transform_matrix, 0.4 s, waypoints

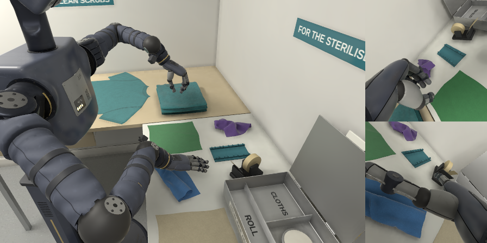R 440 -24 930, 8 6 -99, 84 53 10, 96, tips 123 11 37, 27 144 96, 4 157 98, -18 145 97, -40 123 85. L 405 315 1123, 0 0 -100, -100 3 0, 17, tips 15 -31 124, 21 -62 125, 4 -63 125, -13 -63 121, -27 -65 109. Base. Camera 496 -663 1611, -6 83 -56, 100 6 -1
right matrix: -0.531 0.843 0.083 0.440 0.847 0.528 0.057 -0.024 0.005 0.100 -0.995 0.930; gripper: 0.096; thumb: 0.123 0.011 0.037; index: 0.027 0.144 0.096; middle: 0.004 0.157 0.098; ring: -0.018 0.145 0.097; little: -0.040 0.123 0.085
left matrix: -0.032 -0.999 0.001 0.405 -0.999 0.032 0.003 0.315 -0.003 -0.001 -1.000 1.123; gripper: 0.017; thumb: 0.015 -0.031 0.124; index: 0.021 -0.062 0.125; middle: 0.004 -0.063 0.125; ring: -0.013 -0.063 0.121; little: -0.027 -0.065 0.109
base: 0.000 0.000 0.000

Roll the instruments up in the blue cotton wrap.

right matrix: -0.545 0.836 0.063 0.448 0.838 0.543 0.047 -0.029 0.005 0.078 -0.997 0.936; thumb: 0.123 0.012 0.037; index: 0.027 0.143 0.097; middle: 0.005 0.158 0.096; ring: -0.017 0.145 0.097
left matrix: -0.033 -0.999 0.001 0.405 -0.999 0.033 0.003 0.316 -0.003 -0.001 -1.000 1.123; thumb: 0.015 -0.032 0.124; index: 0.021 -0.063 0.125; middle: 0.004 -0.062 0.125; little: -0.028 -0.065 0.109
